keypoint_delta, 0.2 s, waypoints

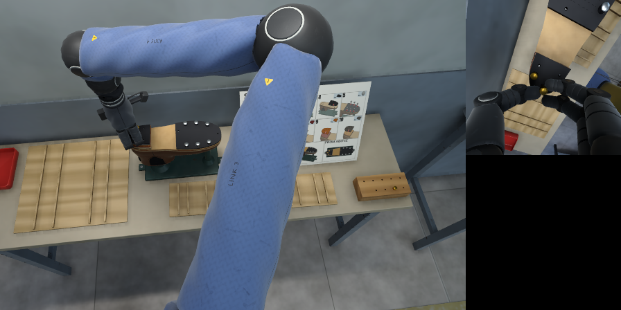R -284 886 519, 0 100 0, 45 0 -89, 2, tips 0 -15 159, 15 12 160, -15 8 159. Base. Camera 1898, 2 89 46, 100 -2 0

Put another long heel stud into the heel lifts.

R500502501502501496498501504t500502499i500495498m500500500 B500500500
